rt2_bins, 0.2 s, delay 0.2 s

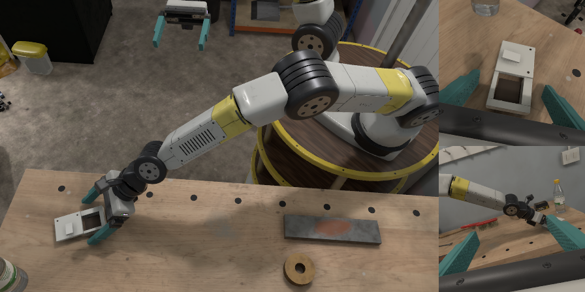R 433 -353 247, 75 66 -7, 66 -75 -5, 110. L 857 -189 22, 66 -27 -70, -38 -93 0, 102. Camera 845 249 846, -39 -40 -83, -75 66 3

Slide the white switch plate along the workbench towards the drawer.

0 128 128 128 128 128 128 0 126 129 132 128 128 128 0
